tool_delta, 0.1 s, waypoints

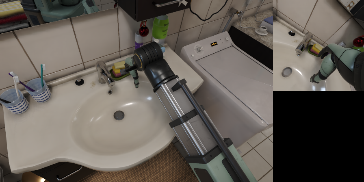R -2 534 505, 4 100 2, -37 -1 93, 76, tips 15 1 124, 21 92 126, 4 92 125, -13 92 122. Camera 1543, 2 78 63, 100 -3 0

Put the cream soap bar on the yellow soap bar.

R500497500501499500501t500499500i500500500m500500500r500500500
